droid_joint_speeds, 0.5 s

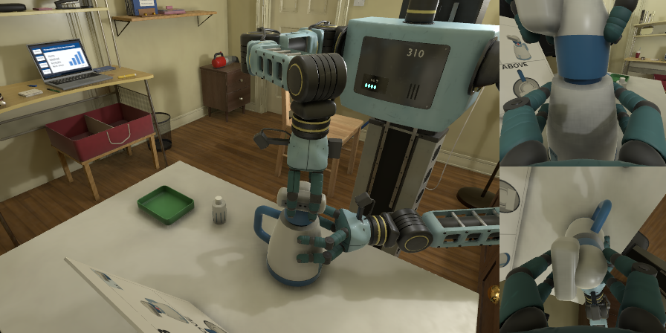R joints 92 6 -87 70 -89 94 29, 503 26 188, -1 1 -100, -82 -58 0, 58, tips 18 -40 131, 19 35 131, -19 34 131, -19 -42 131. L joints 6 37 -44 108 -146 -5 -94, 495 26 101, 71 -71 0, -71 -71 0, 69, tips 19 42 131, 19 -44 131, -19 -56 131, -19 56 131. Torso joints 651. Base. Camera 882 264 522, -61 -60 -52, -71 71 1

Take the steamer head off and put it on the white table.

[0.00, -0.01, 0.01, 0.02, 0.00, 0.01, -1.49, 0.61, 0.000, 0.000, 0.000, 0.000, 0.000, 0.000, 0.000, 0.000, 0.000, 0.000, 0.000, 0.000, 0.00, 0.00, 0.00, 0.00, 0.00, 0.00, 0.00, 0.51, 0.000, 0.000, 0.000, 0.000, 0.000, 0.000, 0.000, 0.000, 0.000, 0.000, 0.000, 0.000, 0.000, 0.000, 0.000, 0.000]
